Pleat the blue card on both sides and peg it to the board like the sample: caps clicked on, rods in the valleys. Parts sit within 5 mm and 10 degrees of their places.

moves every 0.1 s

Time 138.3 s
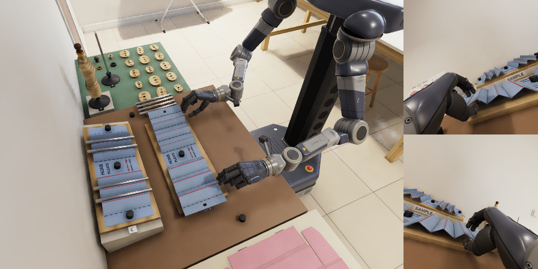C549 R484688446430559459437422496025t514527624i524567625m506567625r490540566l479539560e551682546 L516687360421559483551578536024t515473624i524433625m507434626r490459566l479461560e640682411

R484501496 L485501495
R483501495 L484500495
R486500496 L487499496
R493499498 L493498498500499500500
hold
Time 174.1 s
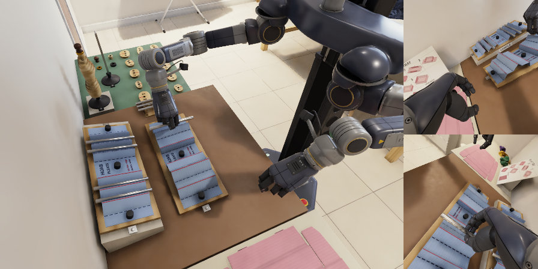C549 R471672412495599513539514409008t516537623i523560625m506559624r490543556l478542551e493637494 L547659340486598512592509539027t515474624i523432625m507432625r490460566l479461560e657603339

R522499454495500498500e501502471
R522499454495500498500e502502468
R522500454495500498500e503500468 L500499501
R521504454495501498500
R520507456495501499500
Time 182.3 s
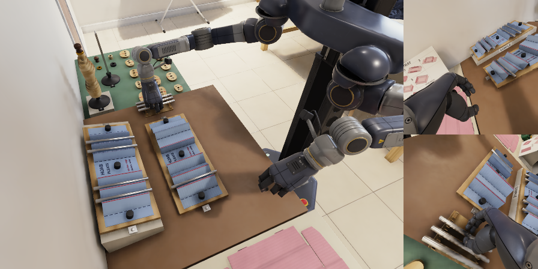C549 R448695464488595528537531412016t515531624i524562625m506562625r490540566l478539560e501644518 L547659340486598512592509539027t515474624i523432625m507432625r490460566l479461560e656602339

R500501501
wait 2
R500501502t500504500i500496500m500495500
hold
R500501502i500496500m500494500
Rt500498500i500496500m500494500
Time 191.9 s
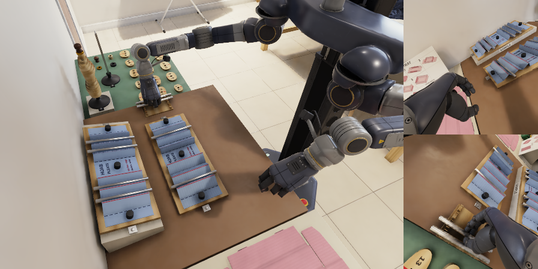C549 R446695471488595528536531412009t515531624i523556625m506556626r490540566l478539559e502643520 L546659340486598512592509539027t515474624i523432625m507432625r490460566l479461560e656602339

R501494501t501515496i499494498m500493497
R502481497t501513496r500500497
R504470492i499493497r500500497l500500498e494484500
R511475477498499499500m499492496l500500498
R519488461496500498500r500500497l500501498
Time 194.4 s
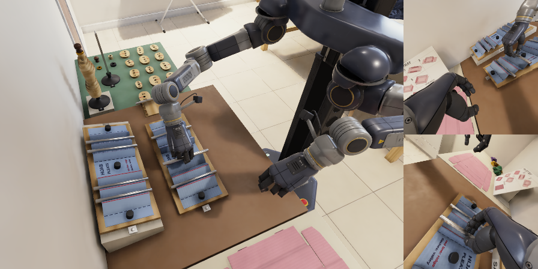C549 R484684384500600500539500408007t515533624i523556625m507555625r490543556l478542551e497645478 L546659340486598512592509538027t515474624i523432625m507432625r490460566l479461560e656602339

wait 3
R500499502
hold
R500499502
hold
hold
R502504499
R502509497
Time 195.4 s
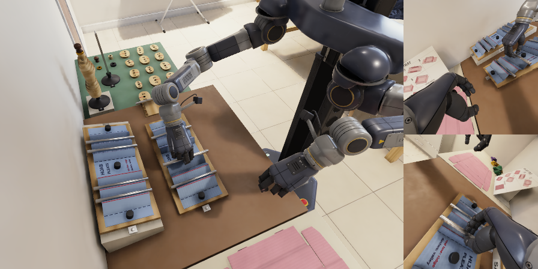C549 R484686383500600500539500408007t515533624i523556625m507555625r490543556l478542551e497646478 L546659340486598512592509539027t515474624i523432625m507432625r490460566l479461560e657602339

R503507497
R503502496
R503501496
R502501496
R502501498
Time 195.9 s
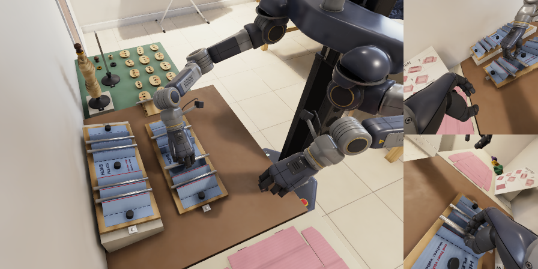C549 R485688381500600500539500408007t515533624i523555625m507555625r490543556l478542551e498647476 L547659340486598512592509538027t515474624i523432625m507432625r490460566l479461560e656602339

hold
hold
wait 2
R501500501t500507498i500497499m500496498
Rt500501500i500499500m500499500
Rt500499500i500501500m500501500
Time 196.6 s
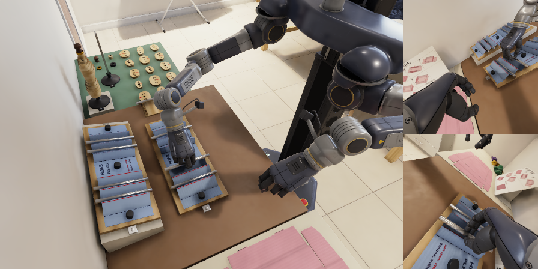C549 R486688381500600500539500408009t515532624i524556625m507556626r490543556l478542551e498647475 L547659340486598512592509539027t515474624i523432625m507432625r490460566l479461560e657602339

R500500501t500497500i500503500m500503500
hold
Ri500502500
Rt500498500
hold
Rt500498500
hold
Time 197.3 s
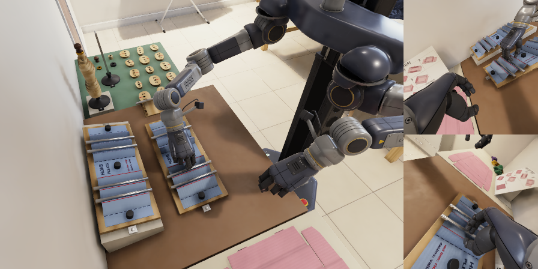C549 R485688381500600500539500408015t515529624i523559625m507558626r490543556l478542551e498647475 L547659340486598512592509539027t515474624i523432625m507432625r490460566l479461560e656602339

hold
hold
R501494501t500501500
R501482501
R498475507t500502500i500503500m500504500r500498504l500498502
R493479518501500501500t500502501r500499503l500499503
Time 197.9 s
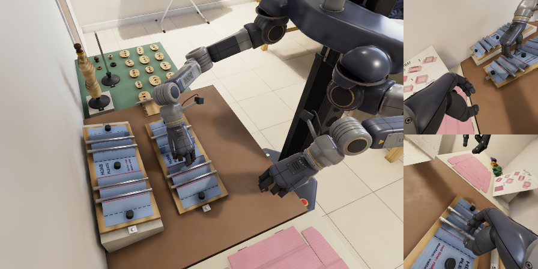C549 R485682382500600500539500408015t515530624i523559625m507559626r490543557l478542552e497644476 L547659340486598512592509539027t515474624i523432625m507432625r490460566l479461560e656602339

R488488530503500501500r500498507l501498505e494493519
R483496540504500501500r500500504l500499504e495495526
R480502545504500502500i500501500m499500500r500500504l500500503e497499529
R480504546504500502500r500500502l500500502e499501529
R481504547504500501500r500500502e501502528
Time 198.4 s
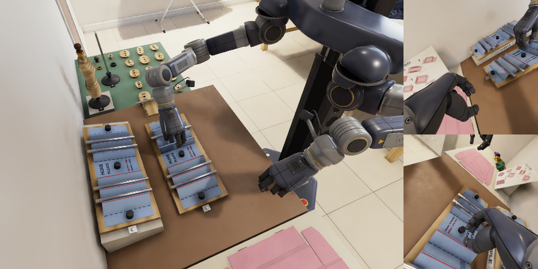C549 R475680403497600507538507408016t515531625i523562625m506562626r490541564l478540557e495643491 L546659340486598512592509538027t515474624i523432625m507432625r490460566l479461560e656603339

R481504547504500501500e502501527
R480504546504500502500r500499501l500500501e502499525
R480504546505500502500r500499501e502498523
R480503546505500502500r500499501e503498522
R480503546504500501500l501499501e504498521
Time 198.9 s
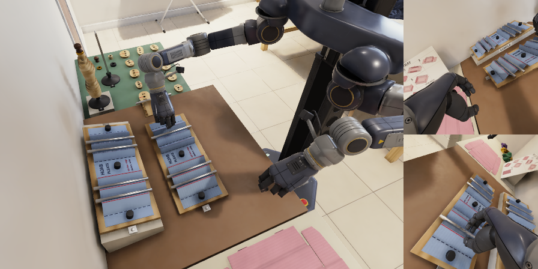C549 R464683429494599515538516409016t515531625i523562625m506562626r490540565l478540559e497643505 L546659340486598512592509539027t515474624i523432625m507432625r490460566l479461560e657603339

R480504546504500501500e504496520
R480504546504500502500e504495519
R480504546504500502500e504496517
R481503546504500502500e503495515
R481503546505500502500e503494514
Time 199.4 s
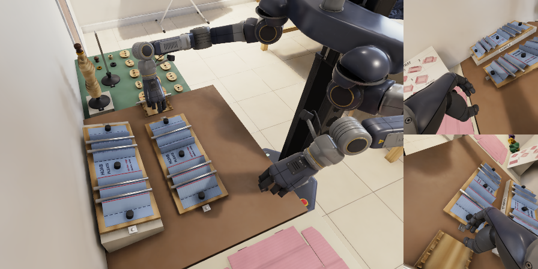C549 R453685455491597522538524410016t515531625i523562625m506562626r490540566l479539560e500641516 L546659340486598512592509539027t515474624i523432625m507432625r490460566l479461560e657603339

R480504545505500502500e503493512
R482504542504500502500e501493509
R485502536503500501500
R490501525502500501500
R496501511
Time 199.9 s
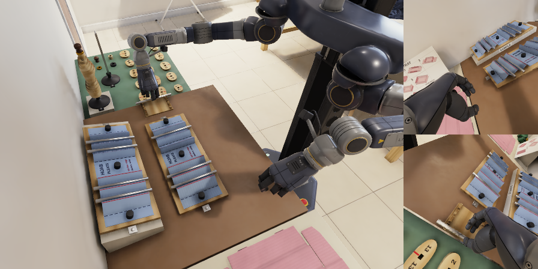C549 R443687476489595528537530412016t515531625i523562625m506562626r490540566l479539560e501638522 L546659340486598512592509539027t515474624i523432625m507432625r490460566l479461560e656602339

R500500502
hold
hold
hold
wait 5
R501499499
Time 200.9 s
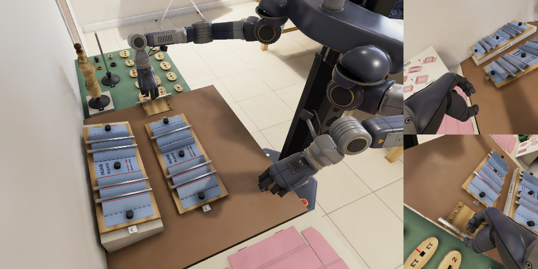C549 R443687476488595528537531412016t515531625i523562625m506562626r490540566l479539560e501638522 L546659340486598512592509539027t515474624i523432625m507432625r490460566l479461560e656602339

hold
hold
R501500501
R501501501
R500507502
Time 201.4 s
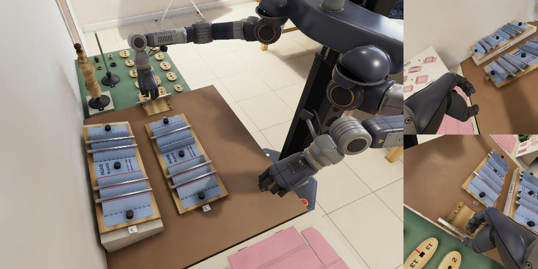C549 R443687476488595528537531412016t515531625i523562625m506562626r490540566l479539560e501638522 L546659340486598512592509539027t515474624i523432625m507432625r490460566l479461560e656602339

R500514503
R500516502
R500513501
R501509501
R501506501
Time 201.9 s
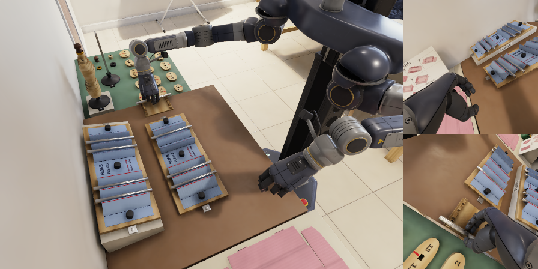C549 R443695477488595528537531412016t515531625i523562625m506562626r490540566l479539560e502642521 L546659340486598512592509539027t515474624i523432625m507432625r490460566l479461560e656602339

R501503501
hold
R500501501
Ri501501501
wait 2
R501501501t500504500i500498501m500496500
R501501501501500500500t500506500i500496501m500495500
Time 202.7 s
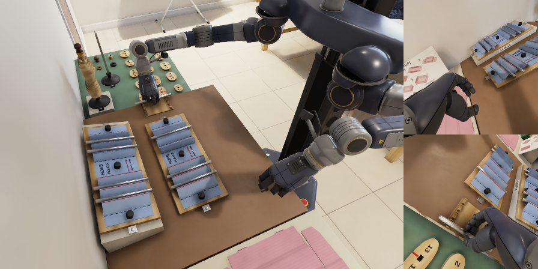C549 R443695476488595528537530412012t515532625i524559626m506560626r490540566l479539560e502642521 L546659340486598512592509539027t515474624i523432625m507432625r490460566l479461560e656602339

Rt500506500i500495500m500494500
Rt500500499i500494500m500494500
Rt500505498i500497499m500499499
Rt501512497i499496498m500497498r500500499l500500499
Rt502518495i499495498m500496497r500500497l500500497
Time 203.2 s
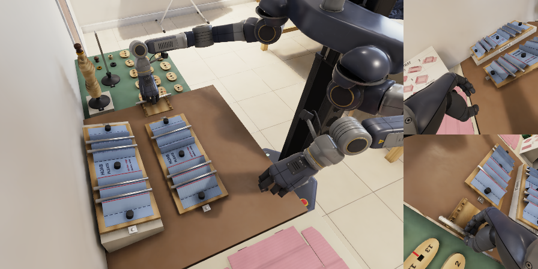C549 R443695477488595529537531412008t515534625i524556626m506557625r490540565l479539559e502642521 L546659340486598512592509539027t515474624i523432625m507432625r490460566l479461560e656602339

Rt502519494i498493497m500494497l501500497
Rt502517494r500500497
Rr500500497l501501497
hold
Rt502516495r500500497l500500498
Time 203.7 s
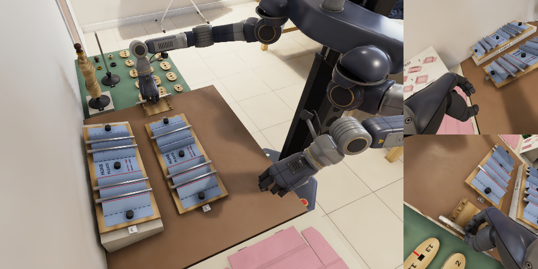C549 R443695477488595529537531412007t515535625i523556625m507557625r490540561l479540555e502642521 L546659340486598512592509538027t515474624i523432625m507432625r490460566l479461560e656602339

Rr500500497l500500498
R501498501
R501494500
R501483499r499501498l500501499
R503472495e496485502
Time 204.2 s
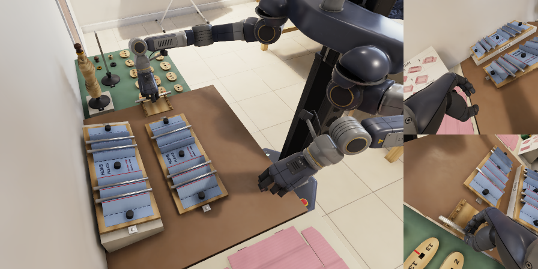C549 R443690476488595529537531412007t515535625i524557626m507557625r490540557l479540552e501641521 L546659340486598512592509539027t515474624i523432625m507432625r490460566l479461560e656603339

R510475481498500499500
R517486465495500498500r500502499l500501499
R521494456494500498500
R522497454494500498500
R522499454494500498500e497508486
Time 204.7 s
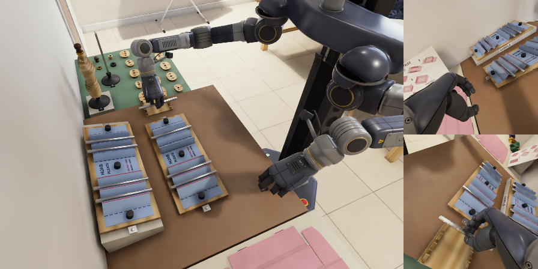C549 R453685455492598520538522410007t515535625i524557626m507557625r490542556l478542551e500642517 L546659340486598512592509539027t515474624i523432625m507432625r490460566l479461560e656602339

R522499455494500497500e496505485
R522498455494500497500
R522498455494500498500
R521499456494500498500
R521499456494500498500e497506479
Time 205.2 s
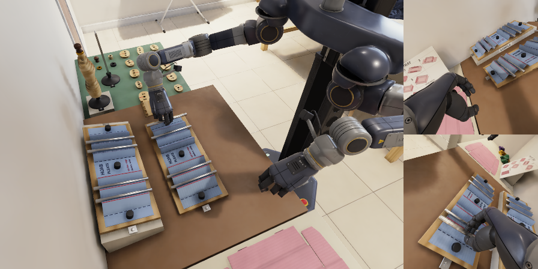C549 R464685429496599509538510408007t515535625i524557626m507557625r490542556l478542551e498646508 L546659340486598512592509539027t515474624i523432625m507432625r490460566l479461560e657602339

R522498455494500498500e497503479
R521498456494500498500e497503477
R519499462495500498500e498504479
R515499470496500498500
R509498483497500499500
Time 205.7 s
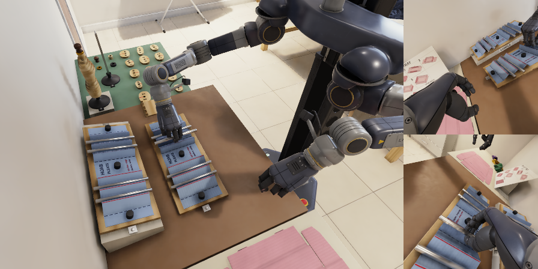C549 R474684408500600501539501408007t515535625i524557626m507557625r490542556l478542551e497648496 L546659340486598512592509538027t515474624i523432625m507432625r490460566l479461560e657603339

hold
hold
R500499502
hold
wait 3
Rt503516495m499492496r500501499
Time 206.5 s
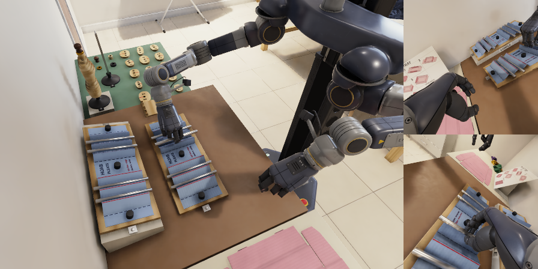C549 R474684407500600500539500408007t515535625i524557626m507557625r490542556l478542551e497648496 L546659340486598512592509539027t515474624i523432625m507432625r490460566l479461560e657603339

R500499502
hold
hold
hold
R502504500
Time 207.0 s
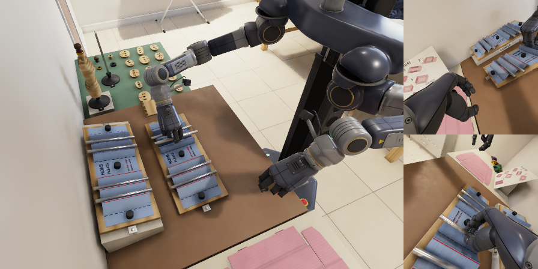C549 R474685408500600500539500408007t515535625i524557626m506557625r490543556l478542551e497648496 L546659340486598512592509539027t515474624i523432625m507432625r490460566l479461560e657603339

R502509500
R500507502
R499503505
R498503507m500494497
R498504507
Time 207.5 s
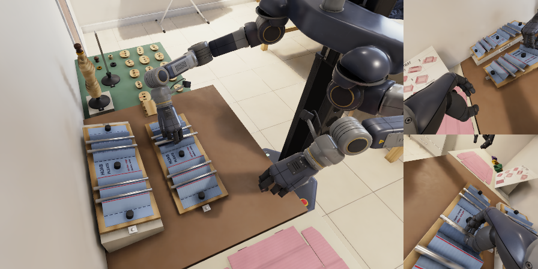C549 R474687409500600500539500408007t515535625i524557626m506556625r490543556l478542551e498650497 L547659340486598512592509539027t515474624i523432625m507432625r490460566l479461560e657603339

hold
hold
hold
hold
Rt501516495m499494498
Rt500508498i500496499m500497499
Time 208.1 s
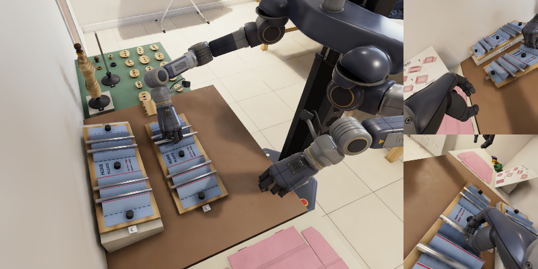C549 R473688409500600500539500408007t515534625i523557626m506556625r490543556l478542551e498650497 L547659340486598512592509539027t515474624i523432625m507432625r490460566l479461560e656603339

Rt501500500i500500501m501500500
Rt500499500i500502500m500502500
Rt500498500i500503500m500503500
Rt500498499i500505499m500505500
R500501501i500505500
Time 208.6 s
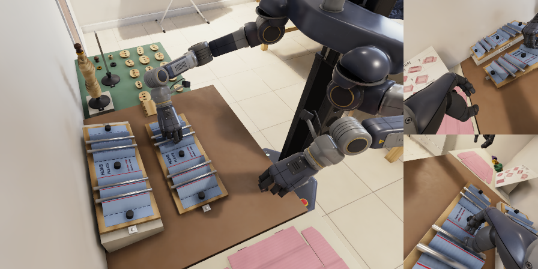C549 R473688410500600500539500408012t515531625i524559625m507558624r490543556l478542551e498650497 L546659340486598512592509539027t515474624i523432625m507432625r490460566l479461560e656603339

hold
Rt500499500m500504501
hold
Rm500504502
Rm500504502
Rm500505502
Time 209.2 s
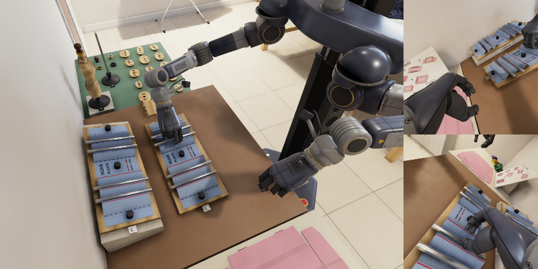C549 R473688410500600500539500408016t515530625i524562625m506560624r490543556l478542551e498650497 L547659340486598512592509539027t515474624i523432625m507432625r490460566l479461560e656603339

R501493501m500505502
R501481501
R501475504500502500500m500500501r500499502l500499501
R503476511499506499500t500501500m500498500r500498506l501498505e498492513
R504482519499511499500r500499505l500499504
